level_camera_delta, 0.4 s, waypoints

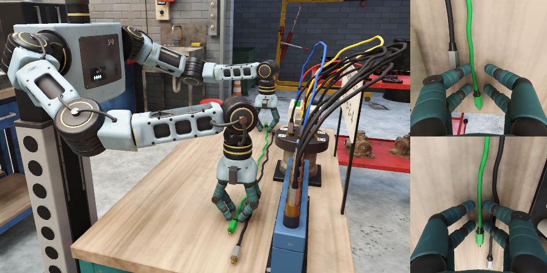R 68 403 629, 1 100 0, 96 -1 -28, 10, tips 19 -12 131, 19 14 131, -19 14 131, -19 -13 131. L 231 403 1213, 2 100 0, -97 2 26, 18, tips 19 16 130, 19 -18 131, -19 -18 131, -19 16 130. Base. Camera 417, 0 34 94, 100 0 0

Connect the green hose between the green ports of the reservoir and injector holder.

R500511501500500501490t500506500i500493500m500495500r500505500 L500512500501500501489t500494500i500507500m500507500r500494500 B500500500
